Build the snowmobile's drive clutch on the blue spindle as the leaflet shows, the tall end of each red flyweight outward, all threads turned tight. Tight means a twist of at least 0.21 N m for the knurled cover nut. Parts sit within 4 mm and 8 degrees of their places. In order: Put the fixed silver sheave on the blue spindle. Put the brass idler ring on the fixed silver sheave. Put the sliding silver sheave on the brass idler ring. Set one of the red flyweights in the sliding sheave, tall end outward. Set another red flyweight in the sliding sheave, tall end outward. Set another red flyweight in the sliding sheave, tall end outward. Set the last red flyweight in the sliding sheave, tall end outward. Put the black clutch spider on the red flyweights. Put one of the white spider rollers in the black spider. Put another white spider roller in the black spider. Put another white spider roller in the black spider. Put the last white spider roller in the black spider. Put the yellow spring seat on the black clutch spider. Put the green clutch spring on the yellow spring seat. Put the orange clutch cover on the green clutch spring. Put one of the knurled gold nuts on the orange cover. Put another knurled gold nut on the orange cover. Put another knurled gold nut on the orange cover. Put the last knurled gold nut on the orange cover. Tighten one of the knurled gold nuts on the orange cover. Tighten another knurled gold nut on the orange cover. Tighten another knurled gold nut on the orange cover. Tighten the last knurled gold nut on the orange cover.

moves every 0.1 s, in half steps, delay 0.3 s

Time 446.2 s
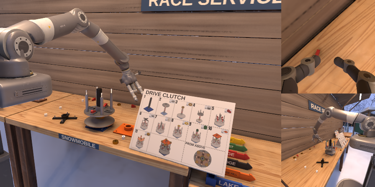C515 R496598582537592511528500404030t500471676i530624657m500525678r470621660e416484509

R497536509r500503497e501544504
R499514502e499514502
Re497500501
hold
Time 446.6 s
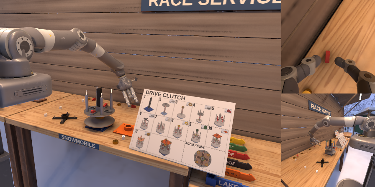C515 R494609588542591504512499401030t500472676i530624657m500525678r470625657e415503512

Rt500502500m500499500
R500506500502500501500t500506500m500495500
R501518498502502501500
R501526498t500506500m500495500
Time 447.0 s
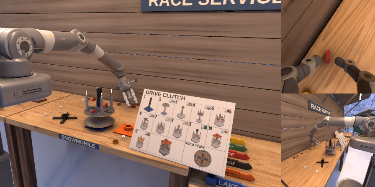C515 R494609588542591505512500401030t500472676i530624657m500525678r470625656e415503512

R500526500t500506500m500495500
R500520500t500506500m500495500
R500512500t500506500m500495500
R502506501t500506500m500495500
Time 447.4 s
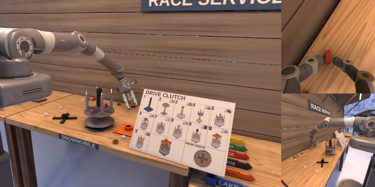C515 R494614588542591505511500401017t500479676i530624657m500519678r470625656e415506512

Rt500506500m500499500
Rt500503498i500499501m500496498r500499501
Rt500505497i500497503m500490496r500493506
Rt500508496i500493506m500484493
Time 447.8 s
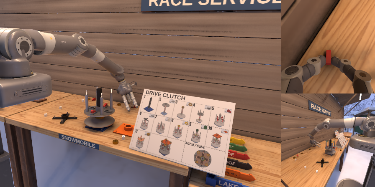C515 R494616588542591505511500401009t500484677i530624657m500516679r470625656e416508512

Ri500492506r500492506
R499484497t500509496i500492506m500485494r500492506
R499462497i500492506r500492506
R504448489500488500500i500492505r500492505
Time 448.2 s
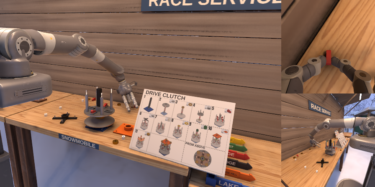C515 R494616588542591505511500401007t500485676i530618662m500515677r470618662e416508512

R508450471498472499500i500492505r500492505
R509452457497462497500i500492505r500492505
R509456446497454497500t500508497i500492504r500492505
R507460439497448497500i500492504r500492505
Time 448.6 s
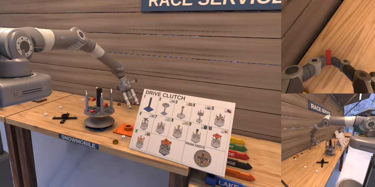C515 R495607585541591509522500402006t500485675i530608669m500515678r470608669e414494511

R509460429497446497500i500493504r500493503
R508458420499442497500
R505458417498444499500i500495503
R502464424498450499500r500498501e579428405
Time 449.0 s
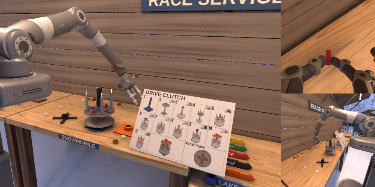C515 R497597572538589523557497418007t500485675i530599674m500515678r470598675e421469502

R501472432501458498500e569448410
R500476436501462498500e571458405
R500478436500462500500e571468400
R500478436500462500500
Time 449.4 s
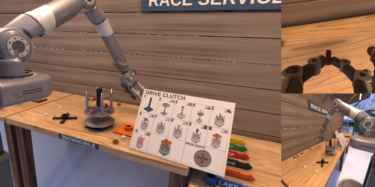C515 R497589556530588536584494446007t500485675i530595676m500515677r470595676e437452482

R495482437500464500500
R494482436500464500500e558490393
R492484435502462501500e554496394
R492486435502460501500e547500396
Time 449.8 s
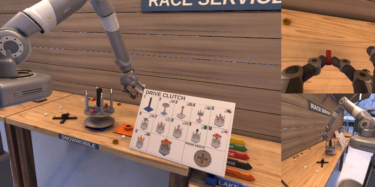C515 R496584542520588544596492473007t500485675i530594677m500515678r470594676e450446460

R490486435502460501500e540504397
R483488430502456501500e535510393
R477488423504450501500e528512393
R473490418504444501500e526520393
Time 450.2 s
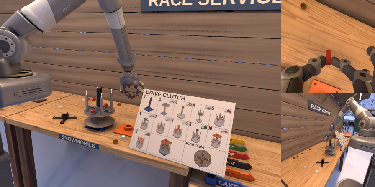C515 R493580528508587548599490503006t500485675i530594677m500515677r470594676e459444438

R465496415504436501500e525530392
R457504414506430502500e524538405
R450510422505426504500e525542426
R444518437505426504500
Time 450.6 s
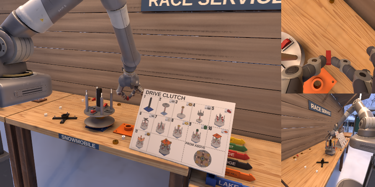C515 R486578510488586550589487544007t500485676i530594677m500515677r470594676e464447415

R440532455503432503500
R442540472501448504500
R450540492501472504500
R465532502499490502500
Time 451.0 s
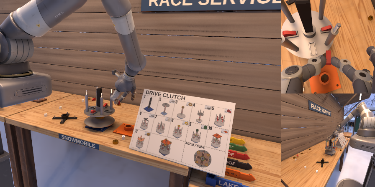C515 R473581496463584540552484584007t500485676i530594677m500515677r470594676e469455404

R485516501
hold
R500500500
hold
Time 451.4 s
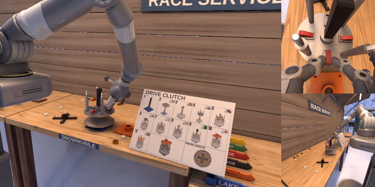C515 R466588495457584534541484590007t500485676i530594677m500515677r470594676e472460406

R500500500501500503500
R500500500504502506500
R501498498505504508500
R501498496507504509500
R501502498506502507500
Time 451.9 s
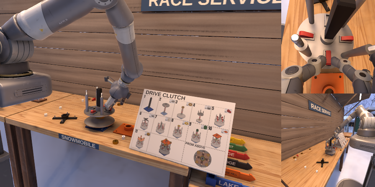C515 R465588495456582536542484589007t500485676i530594677m500515677r470594676e473461405

R500506500
R498508499
R496508499
R499506497497500501500
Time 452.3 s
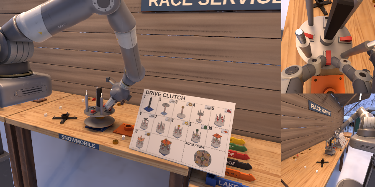C515 R466588495453579540544482588007t500485676i530594677m500515677r470594676e474465401

R503504499495500502500
R504504501490498503500
R505502504486498503500
R502500505483498500500
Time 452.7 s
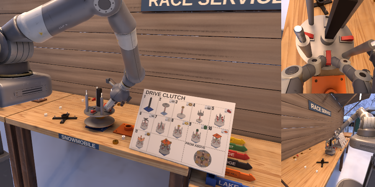C515 R466590495452579538544485588007t500485676i530594677m500515677r470594676e474466402

R500502506483498494500
R498502506486500491500
R497502503489500490500
R497502501493500491500
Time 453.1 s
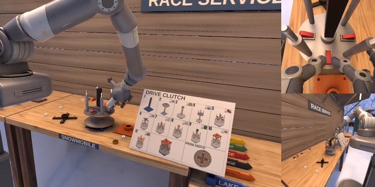C515 R466590495452583528543495590007t500485676i530594677m500515677r470594676e474462412

hold
hold
hold
hold
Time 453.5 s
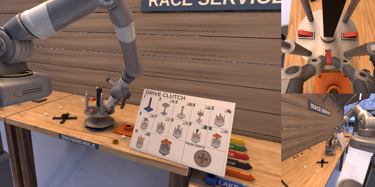C515 R466591496457587523543497590006t500485676i530594677m500515677r470594676e472458417

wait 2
R497500501
hold
R498500499
hold
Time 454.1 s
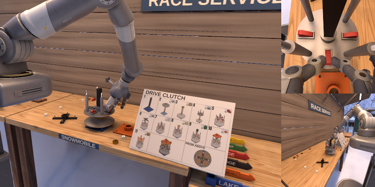C515 R466591496457587523543497590006t500485676i530594677m500515677r470594676e472458417

hold
R500502500t500507497m500488495
Rt500503499m500495498
Rt500499500m500501500
Rt500498500m500502500
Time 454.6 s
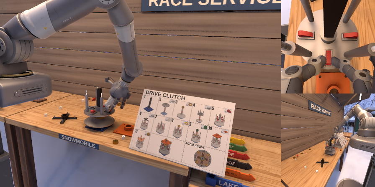C515 R465591496457587523543497590006t500485676i530594677m500515677r470594676e472458417

Rt500497500m500503500
Rt500496500m500504500
Rt500492500i500514493m500506500r500514493
R503498499t500494500i500517491m500504500r500517491
R520488492i500517490r500517490
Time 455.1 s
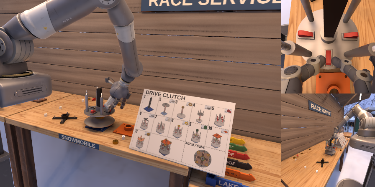C515 R465591496457587523543497590014t500481676i530594677m500518678r470594676e472458417

R539478487i500515490r500515489
R551474500i500513490r500513490
R555472524i500510492r500510492
R549474569e511520540
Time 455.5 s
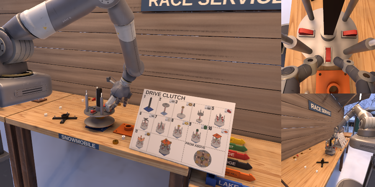C515 R470589494457587523543497590023t500476676i530614665m500522678r470614665e471458415

R536478605498504499500e514528567
R517486623498514499500i500501499r500501499
R500492628499526497500
R486496627499536497500
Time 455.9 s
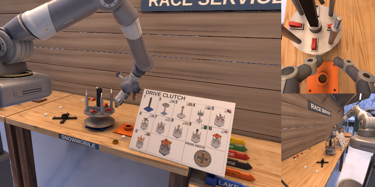C515 R480583507457587523544498590023t500476676i530624657m500522678r470624658e473461424

R476498625499542496500
R466504622499544496500i500502498
R459506619499544496500
R453508617499544497500
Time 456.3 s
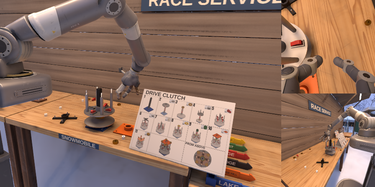C515 R478582536464588531565499576023t500476676i530623658m500522678r470624657e471463441

R447510617499544497500
R441514610499542497500
R436516605499540497500
R435516597499538496500
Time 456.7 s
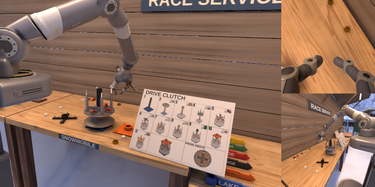C515 R469584562477589539586500551023t500476676i530623659m500522678r470624657e462461461

R432516592497536497500e413502592
R432518588499536497500e410508584
R432520582499536497500e407514579
R429522578499536497500e409524573
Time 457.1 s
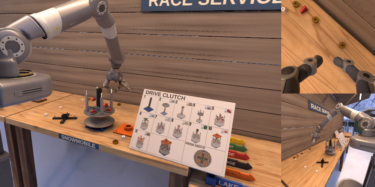C515 R454588584489590541597501525023t500476676i530623659m500522678r470624657e445461482

R423524578499538497500e404532569
R419528577498542499500e399542567
R418532572496544499500e387552565
R420534567496546499500
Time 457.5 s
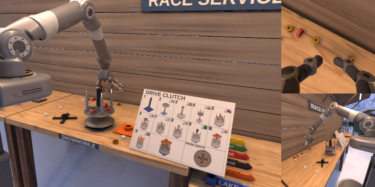C515 R439593602501591541600500497023t500476676i530623659m500522678r470625657e426467498

R420536560498546499500
R426538552498548499500
R445542535500536500500
R470542519501518498500
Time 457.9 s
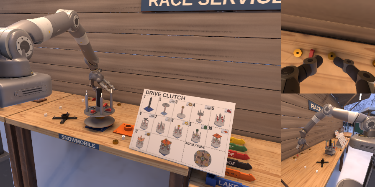C515 R419601618514593534591501459023t500476676i530623659m500522678r470625657e401481511

R493530506
R500512500502502501500
hold
hold
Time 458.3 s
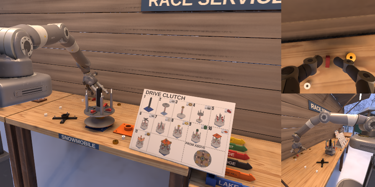C515 R413609622519593531585500447023t500476676i530623659m500522678r470624657e391495515

hold
hold
hold
R502498501
hold
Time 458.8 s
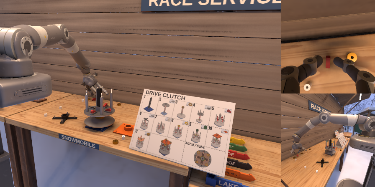C515 R413609622519593532585501447023t500476676i530623659m500522678r470624657e391495515

R502500501
hold
hold
R501506498
R501514498499500497500
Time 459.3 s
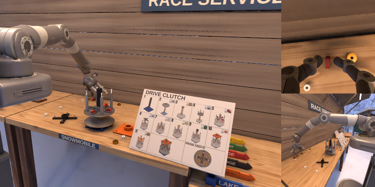C515 R414609622519593532585501447023t500476676i530623659m500522678r470624657e391495515

R501518498
R498520499
R500520500
R500518500
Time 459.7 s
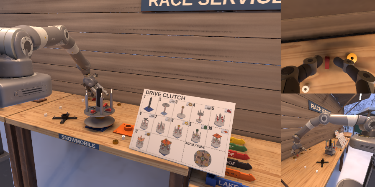C515 R414611622520593531585500447023t500476676i530623659m500522678r470624657e391497515

R500512500
R500508500
R500504500
R500502500
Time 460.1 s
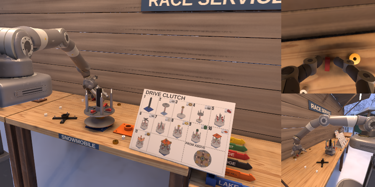C515 R414615622520593531585500447023t500476676i530623659m500522678r470624657e391500515

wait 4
Rt500505500i500502498m500496500
hold
Rt500505500m500496500
Rt500505500m500496500
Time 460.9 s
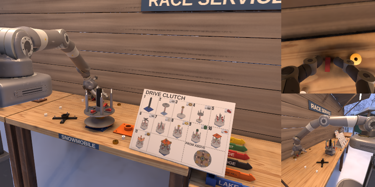C515 R414616622520593532585500447022t500476676i530623659m500522678r470624657e390501516

Rt500505500m500496500
Rt500505500m500496500
Rt500502500m500496500
Rt500502499i500502498m500496498r500499501
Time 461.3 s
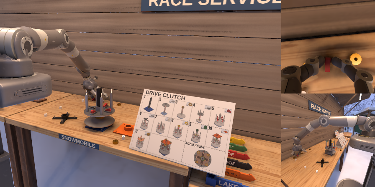C515 R414616622520593532585500447012t500482676i530622659m500517678r470624657e390501516

Rt500506497i500499501m500490496r500494505
R500498500t500509496i500494504m500486494r500493506
R500480500i500492506r500492506
R501462498t500509497i500492506r500492506
